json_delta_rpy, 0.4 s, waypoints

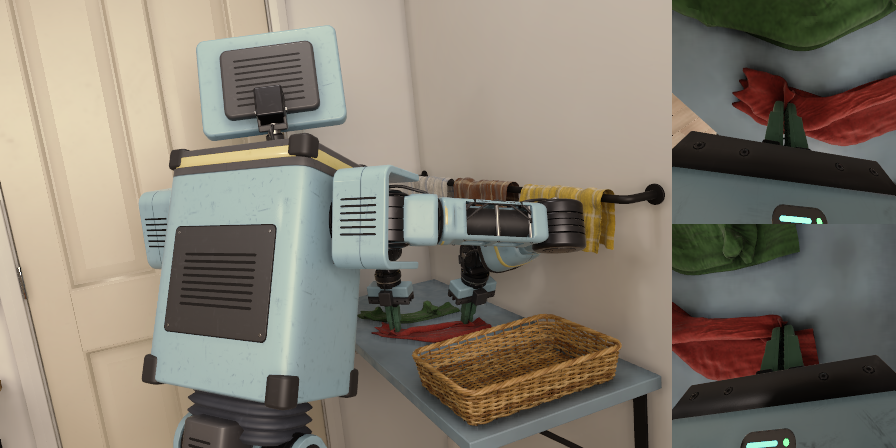R 499 -234 821, 23 29 -93, 77 -64 -1, 4. L 404 -69 821, 6 0 -100, 9 -100 0, 4. Base. Camera -815 -684 1352, 84 52 -17, 50 -85 -13

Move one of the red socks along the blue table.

{"right": {"position": {"x": 0.2, "y": -2.8, "z": -0.1}, "rotation": {"roll": 0.1, "pitch": 0.0, "yaw": 0.0}, "grip": 0.05}, "left": {"position": {"x": -3.3, "y": 1.4, "z": 0.0}, "rotation": {"roll": 0.1, "pitch": 0.1, "yaw": 0.0}, "grip": 0.06}}
